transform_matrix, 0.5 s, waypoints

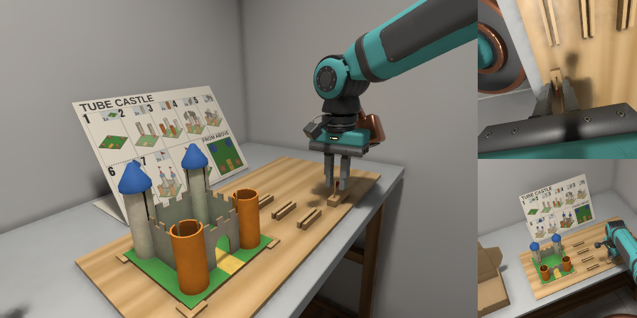R 432 -172 59, 0 0 -100, 99 -13 0, 20. Camera 292 397 313, 54 -78 -32, -83 -55 -7
matrix: 0.125 0.992 0.001 0.432 0.992 -0.125 0.002 -0.172 0.002 0.001 -1.000 0.059; gripper: 0.020

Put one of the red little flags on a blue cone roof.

matrix: 0.125 0.992 0.002 0.432 0.992 -0.125 0.001 -0.171 0.001 0.001 -1.000 0.060; gripper: 0.000
